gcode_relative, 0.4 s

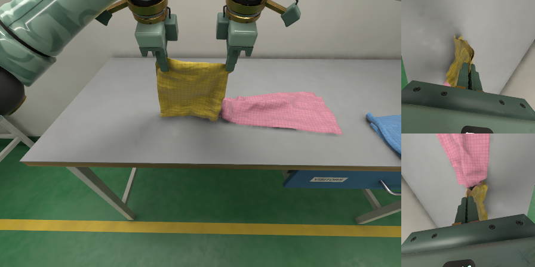R 658 -74 323, 31 3 -95, -95 2 -30, 2. L 659 92 322, 32 0 -95, 95 -2 32, 4. Base. Head 0 48. Camera 253 0 515, 67 0 -74, 0 -100 0

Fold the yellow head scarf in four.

T1 G91 G1 X-27.4 Y5.6 Z-20.1 A-0.5 B-0.1 C0.0 S0.0
T2 G91 G1 X-26.3 Y5.6 Z-20.5 A0.0 B0.0 C0.0 S4.7
